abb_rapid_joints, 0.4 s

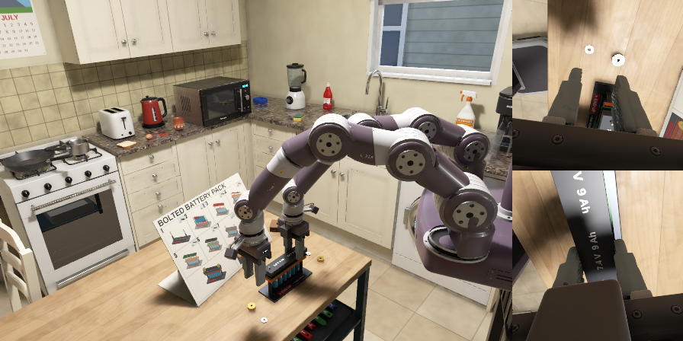R joints -30 65 14 60 0 42 -41, 503 69 102, -1 -1 -100, 95 -32 -1, 37. L joints 12 49 18 74 0 39 -121, 528 292 162, -1 0 -100, 95 -31 0, 36. Torso joints 878. Base. Camera 120 986 831, 44 -80 -40, -88 -46 -5
T_ROB_R: MoveAbsJ [-30.2,64.8,14.0,59.6,0.0,42.2,-41.2], vmax, fine, tool0;
T_ROB_R: g_MoveTo 37.3;
T_ROB_L: MoveAbsJ [12.3,49.2,17.5,74.2,0.0,39.3,-120.5], vmax, fine, tool0;
T_ROB_L: g_MoveTo 35.9;
Set_torso [878.0];
Set_base [0.0,0.0,0.0];

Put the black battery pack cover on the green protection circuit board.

T_ROB_R: MoveAbsJ [-30.2,66.0,14.1,58.8,0.1,41.6,-41.4], vmax, fine, tool0;
T_ROB_R: g_MoveTo 29.4;
Set_base [-0.1,0.1,0.0];
